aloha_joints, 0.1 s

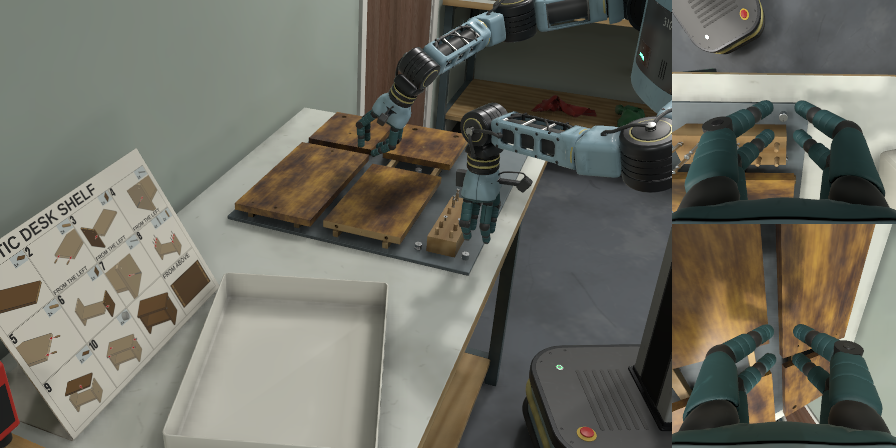R joints 76 17 -88 59 53 -72 74, 668 -151 105, 42 -19 -89, 80 -37 46, 19, tips 19 -18 131, 19 17 131, -19 17 131, -19 -17 131. L joints 69 43 -83 94 76 -86 -64, 481 194 81, -5 2 -100, 42 91 0, 21, tips 19 19 131, 19 -19 131, -19 -19 131, -19 19 131. Torso joints 732. Base. Camera 800 1471 869, -3 -86 -52, -100 3 1
[1.210, 0.757, -1.457, 1.638, 1.323, -1.501, -1.121, 0.19, 0.019, 0.019, 0.131, 0.019, -0.019, 0.131, -0.019, -0.019, 0.131, -0.019, 0.019, 0.131, 1.323, 0.302, -1.539, 1.035, 0.917, -1.249, 1.289, 0.17, 0.019, -0.018, 0.131, 0.019, 0.017, 0.131, -0.019, 0.017, 0.131, -0.019, -0.017, 0.131, 0.732, 0.000, 0.000, 0.000]

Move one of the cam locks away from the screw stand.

[1.190, 0.742, -1.487, 1.608, 1.303, -1.452, -1.128, 0.19, 0.019, 0.019, 0.131, 0.019, -0.019, 0.131, -0.019, -0.019, 0.131, -0.019, 0.019, 0.131, 1.283, 0.246, -1.546, 0.899, 0.909, -1.164, 1.245, 0.18, 0.019, -0.018, 0.131, 0.019, 0.018, 0.131, -0.019, 0.018, 0.131, -0.019, -0.018, 0.132, 0.732, 0.000, 0.000, 0.000]
